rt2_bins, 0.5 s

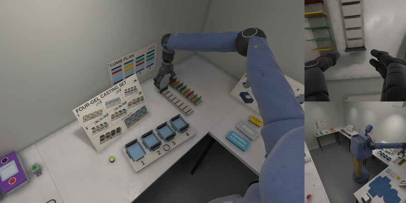R 912 -462 84, 0 0 -100, 2 100 0, 88, tips 0 -56 177, 15 54 179, -15 55 178. Base. Camera 196 169 1001, 51 -38 -77, -55 -83 5

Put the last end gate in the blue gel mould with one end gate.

0 127 129 106 128 128 128 98 128 126 128 128 131 128 128 130 128 128 128 128
